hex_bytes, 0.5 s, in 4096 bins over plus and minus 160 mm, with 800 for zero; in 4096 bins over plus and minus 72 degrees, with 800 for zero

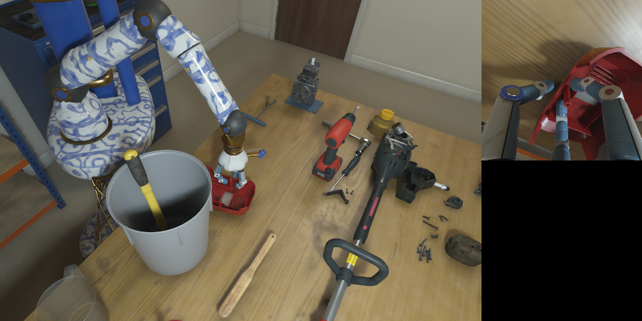R -4 814 658, 0 100 2, -36 2 -93, 30, tips 0 -22 147, 20 11 147, -21 12 147. Camera 850, 2 74 68, 100 -3 0

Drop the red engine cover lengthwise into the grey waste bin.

800800800800800800E678008708007AF7CA8018537DC801
